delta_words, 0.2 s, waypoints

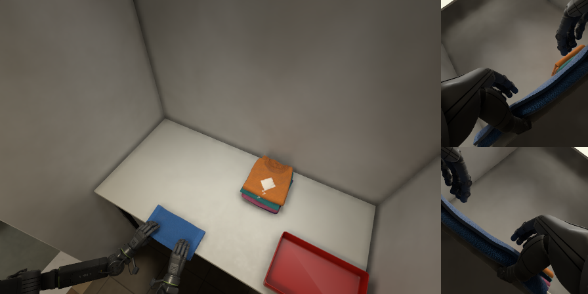R -179 1055 294, 24 47 85, 13 -88 45, 49, tips 13 8 104, 18 69 105, 4 70 105, -11 70 102, -23 69 92. L -301 1056 361, 60 47 64, -33 88 -34, 48, tips 13 -10 105, 18 -70 106, 3 -71 105, -11 -70 103, -23 -70 91. Base. Camera 1069, -1 78 62, 100 1 0

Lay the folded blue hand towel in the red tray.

R left 2 up 2 near 4 tipnear 1 close 13t499507500i500495500m500493500r500493500l500496500 L left 4 up 4 near 4 tipaway 0 close 12t500495500i500507500m500509500r500506500l500505500 B500500500
